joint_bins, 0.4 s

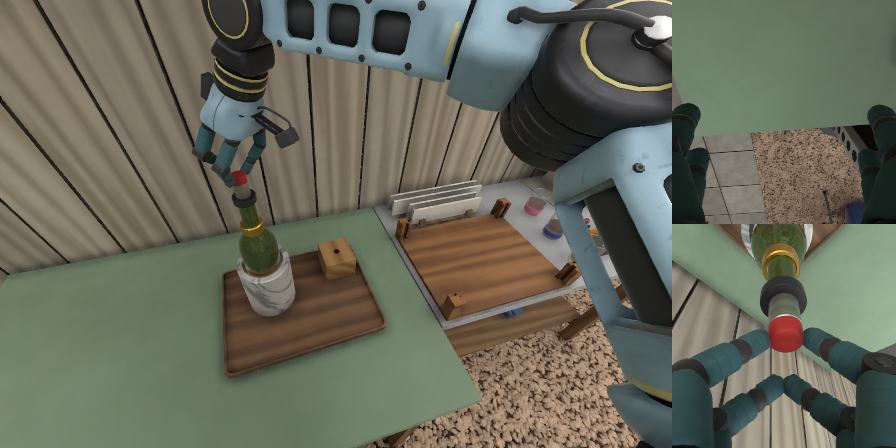R joints 124 5 -106 65 127 -70 -88, 536 85 379, 20 34 -92, -81 58 5, 20, tips 18 -16 130, 19 20 132, -19 6 127, -19 -7 127. L joints 26 116 -13 109 -63 96 -78, 348 451 339, 0 0 -100, 0 -100 0, 112, tips 19 66 131, 19 -66 131, -19 -66 131, -19 66 131. Torso joints 712. Base. Head -10 44. Camera 135 -13 616, 71 -13 -70, -18 -98 0

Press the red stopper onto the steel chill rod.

128 127 128 127 128 128 128 78 128 121 129 128 133 128 128 141 131 128 116 131 127 128 129 128 128 128 128 255 128 128 128 128 128 128 128 128 128 128 128 128 128 128 128 128 128 128
